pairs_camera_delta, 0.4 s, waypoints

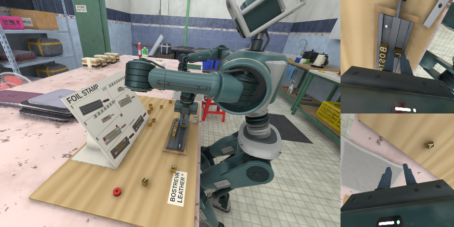R 78 -190 1144, -6 87 48, -79 25 -55, 32. L 72 53 798, -6 87 48, 98 15 -13, 17. Base. Camera 480, 6 -87 -48

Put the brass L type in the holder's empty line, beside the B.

R: position x=+0 y=+0 z=+0 | L: position x=+0 y=+4 z=+6 rotation rx=+0.1 ry=+0.0 rz=+0.0 grip=-8 | base forward=+0 left=+0 turn_left=+0.0
